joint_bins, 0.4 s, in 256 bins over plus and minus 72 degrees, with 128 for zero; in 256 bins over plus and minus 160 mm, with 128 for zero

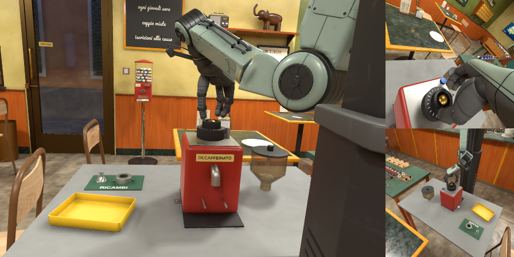R joints -48 8 108 -39 -109 70, 470 247 303, 0 0 -100, 78 -63 0, 59, tips 20 17 149, 30 95 150, 8 95 150, -13 48 80. Torso joints 835. Camera -325 216 418, 97 11 -21, 12 -99 5

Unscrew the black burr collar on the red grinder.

128 127 122 129 132 135 84 128 134 128 128 121 128 128 121 128 128 128 128 128
